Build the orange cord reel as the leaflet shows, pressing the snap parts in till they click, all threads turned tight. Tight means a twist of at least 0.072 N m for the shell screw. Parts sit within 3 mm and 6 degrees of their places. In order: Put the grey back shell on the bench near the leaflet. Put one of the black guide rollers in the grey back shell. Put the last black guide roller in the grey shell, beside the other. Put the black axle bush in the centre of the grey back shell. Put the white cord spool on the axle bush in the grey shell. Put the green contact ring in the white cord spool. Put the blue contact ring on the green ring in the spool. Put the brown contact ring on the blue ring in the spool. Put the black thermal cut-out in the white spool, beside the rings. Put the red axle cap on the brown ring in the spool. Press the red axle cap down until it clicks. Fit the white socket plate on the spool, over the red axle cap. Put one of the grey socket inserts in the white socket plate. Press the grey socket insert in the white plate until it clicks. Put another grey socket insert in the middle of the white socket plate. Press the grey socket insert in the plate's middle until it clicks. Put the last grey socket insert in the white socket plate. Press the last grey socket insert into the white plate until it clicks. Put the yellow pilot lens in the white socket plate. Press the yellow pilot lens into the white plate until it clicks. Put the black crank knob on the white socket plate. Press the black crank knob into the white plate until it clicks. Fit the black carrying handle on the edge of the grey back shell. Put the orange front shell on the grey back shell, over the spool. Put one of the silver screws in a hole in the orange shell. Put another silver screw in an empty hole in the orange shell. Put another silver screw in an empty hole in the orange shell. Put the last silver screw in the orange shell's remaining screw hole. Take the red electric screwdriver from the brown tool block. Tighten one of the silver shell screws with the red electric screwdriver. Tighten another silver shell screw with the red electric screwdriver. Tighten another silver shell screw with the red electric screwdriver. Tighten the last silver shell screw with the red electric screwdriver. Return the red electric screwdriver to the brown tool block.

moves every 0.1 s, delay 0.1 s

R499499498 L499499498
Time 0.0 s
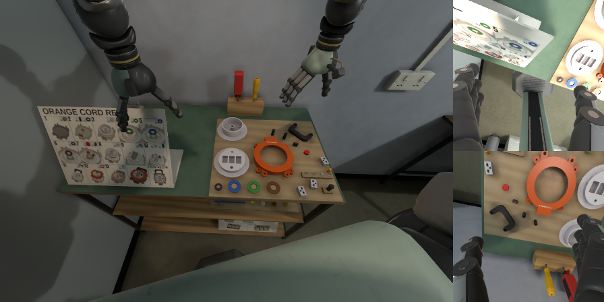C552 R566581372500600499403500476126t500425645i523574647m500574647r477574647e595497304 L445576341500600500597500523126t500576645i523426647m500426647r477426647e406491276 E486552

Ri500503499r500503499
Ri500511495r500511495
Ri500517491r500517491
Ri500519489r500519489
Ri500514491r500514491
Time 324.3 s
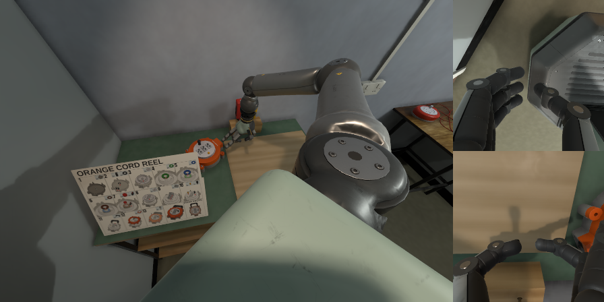C552 R523664395497600498405496469017t500482629i523598633m500516631r477603629e573556355 L436775191500600500571500571013t500517645i523485647m500485647r477485647e416629186 E454552

R551501504501492499500
R552501501500491500500
R551501497500491500500i500504496
R550501493500492500500
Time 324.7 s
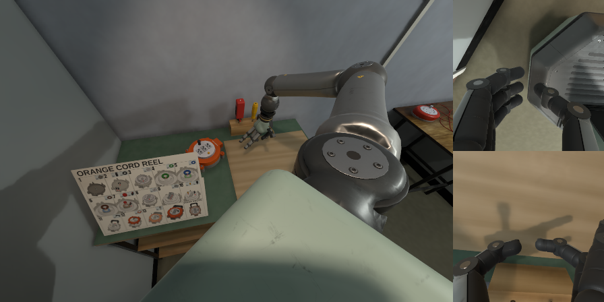C552 R545665397497600498410496457017t500482629i523598634m500516631r477603629e584555348 L435775191500600500571500571013t500517645i523485647m500485647r477485647e416629186 E454552

R549501488500492500500
R548501484501492500500
R547501480501491500500
R546501477500491500500i500504497e524498475
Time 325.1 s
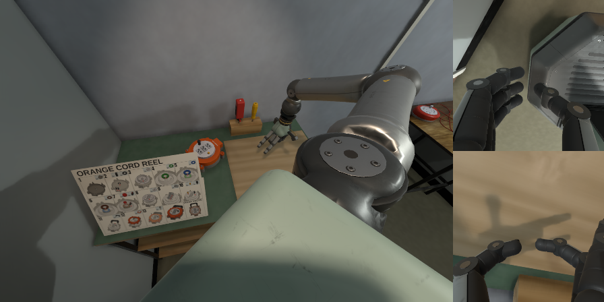C552 R567666392497600498416496445017t500482629i523597634m500516631r477603629e596553339 L435775191500600500571500571013t500517645i523485647m500485647r477485647e416629186 E454552

R544501475500492500500e523498473
R543501472500492500500e523497472
R542501469500491500500i500504496
R540501467500491500500
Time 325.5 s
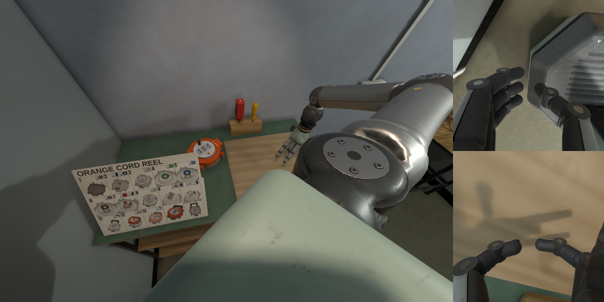C552 R587667381497600497424496435017t500482629i523600632m500516631r477603629e606552327 L435775191500600500571500571013t500517645i523485647m500485647r477485647e416629186 E454552

R538501465500492499500i500504497
R537501464500492499500e516492470
R535501463500492500500e514492470
R533501464501492501500i500501499e513491469
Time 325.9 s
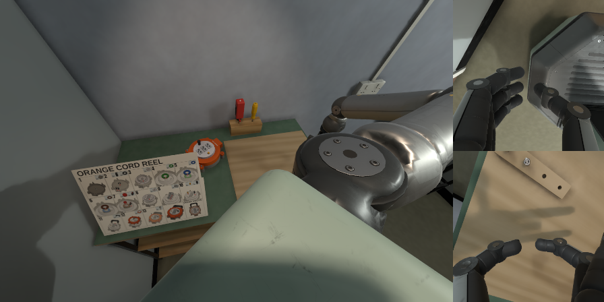C552 R603668366498600496434496425017t500482629i523602630m500516631r477603629e614548314 L435775191500600500571500571013t500517645i523485647m500485647r477485647e416629186 E454552

R529502466500492500500e509491476
R524504470500494500500e506493481
R516506478500495500500e504497487
R511508485500496500500
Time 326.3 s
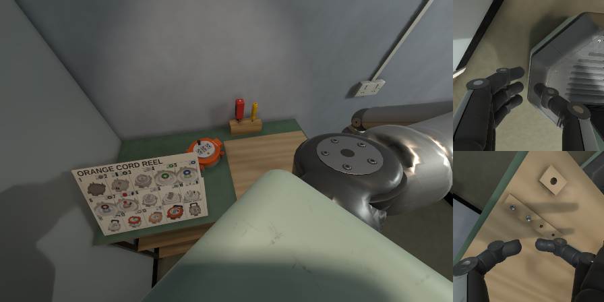C552 R615670353498600497442496419017t500482629i523602629m500516631r477603629e618544303 L435775192500600500571500571013t500517645i523485647m500485647r477485647e416629186 E454552

R506507492500498500500
R502504496
hold
hold
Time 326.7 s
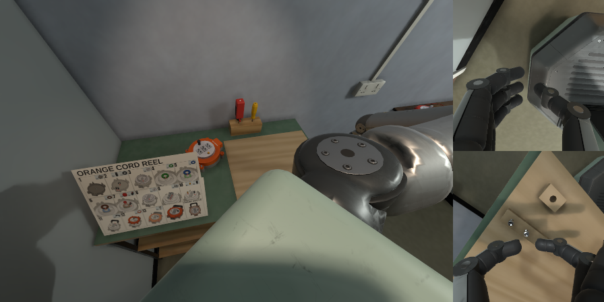C552 R617672349498600496444496417017t500482629i523602629m500516631r477603629e619544301 L435775191500600500571500571013t500517645i523485647m500485647r477485647e416629186 E454552

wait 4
R499499499
hold
hold
hold
R500505500
R500512500500499499500
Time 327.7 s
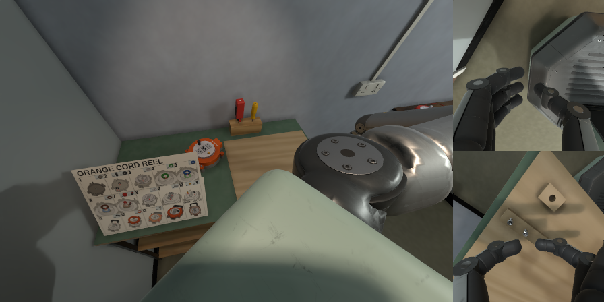C552 R617672350498600496444496417017t500482629i523602629m500516631r477603629e619544301 L435775192500600500571500571013t500517645i523485647m500485647r477485647e416629186 E454552

R500513500
R500510500
R500505499
hold
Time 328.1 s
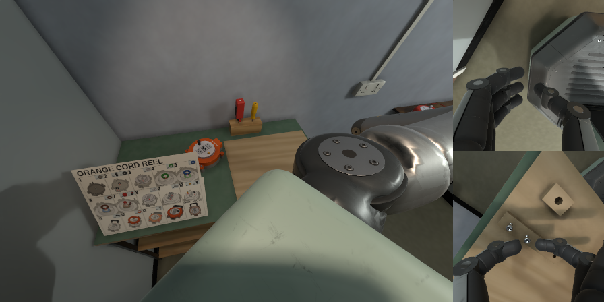C552 R617678350498600496445496417017t500482629i523602629m500516631r477603629e618547304 L435775191500600500571500571013t500517645i523485647m500485647r477485647e416629186 E454552

hold
R499499499t500502500m500498500
Rt500505500m500494500
hold
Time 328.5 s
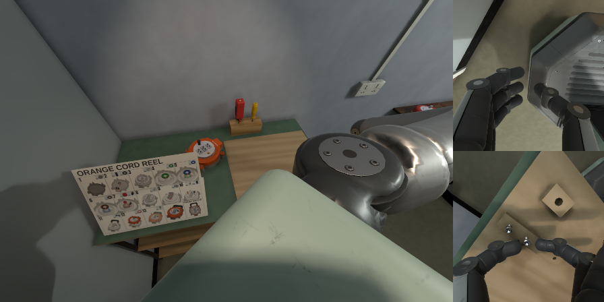C552 R617678350499600496445496417015t500482629i523602629m500516631r477603629e618547305 L435775192500600500571500571013t500517645i523485647m500485647r477485647e416629186 E454552

R499499499t500505500m500494500
Rm500494499
Rt500504500m500494500
Rt500504500m500495500
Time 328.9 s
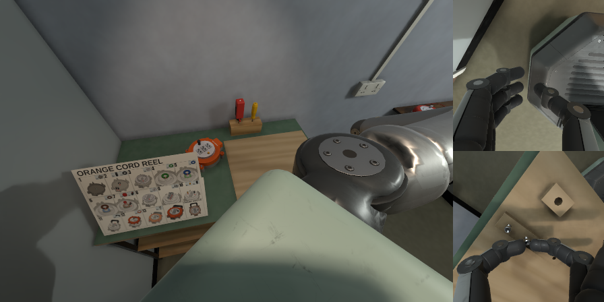C552 R617678350499600496445496417003t500487629i523602629m500508631r477603629e618547304 L435775191500600500571500571013t500517645i523485647m500485647r477485647e416629186 E454552

Rt500500499m500498499
Rt500502497i500496503m500495496r500497503
Rt500503496i500494505m500493494r500494505
Rt500503497i500494505m500494495r500494505
